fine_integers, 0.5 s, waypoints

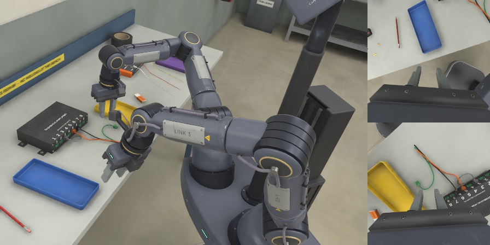R 357 -451 76, 4 0 -100, 96 27 4, 29. L 435 -64 163, 29 -21 -93, -91 -37 -20, 39. Camera 626 579 854, -40 -70 -59, -91 39 16
35699,-45062,7624,18768,24779,478,2885,43532,-6404,16330,25306,-17593,5765,3851

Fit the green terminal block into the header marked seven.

33057,-46015,5691,12934,29666,735,2885,43521,-6380,16325,25306,-17592,5764,3851
